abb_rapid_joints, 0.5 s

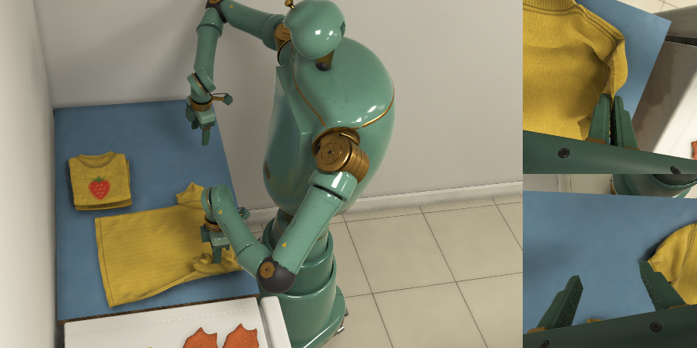R joints 77 61 -101 133 94 -93 87, 306 -238 161, -1 0 -100, -27 96 0, 70. L joints 48 39 -80 117 90 -123 120, 321 186 81, -1 20 -98, -4 98 20, 4. Torso joints 419. Base. Camera 578 1247 1620, -22 -65 -73, -97 21 10
T_ROB_R: MoveAbsJ [76.9,61.1,-100.6,132.9,94.3,-92.7,87.3], vmax, fine, tool0;
T_ROB_R: g_MoveTo 70.0;
T_ROB_L: MoveAbsJ [47.8,39.1,-80.1,116.8,89.6,-122.7,119.8], vmax, fine, tool0;
T_ROB_L: g_MoveTo 3.8;
Set_torso [419.0];
Set_base [0.0,0.0,0.0];

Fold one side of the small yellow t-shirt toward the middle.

T_ROB_R: MoveAbsJ [76.8,61.2,-100.6,132.9,94.2,-92.6,87.2], vmax, fine, tool0;
T_ROB_L: MoveAbsJ [53.2,32.3,-85.1,114.5,97.8,-131.3,130.8], vmax, fine, tool0;
T_ROB_L: g_MoveTo 2.3;
